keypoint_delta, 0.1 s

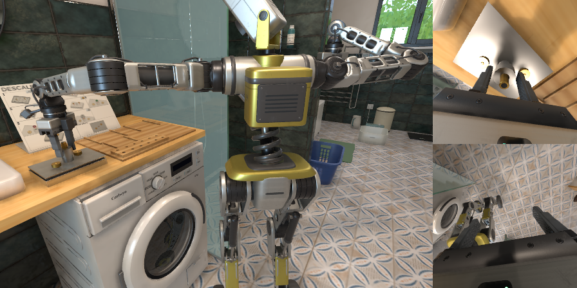R 484 127 1018, 0 100 0, 100 0 6, 110. L -525 298 719, 0 100 0, 11 0 99, 50. Base. Camera 1257, -1 37 93, 100 2 0

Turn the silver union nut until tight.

R500500500 L500500500467499495534499504 B500500500
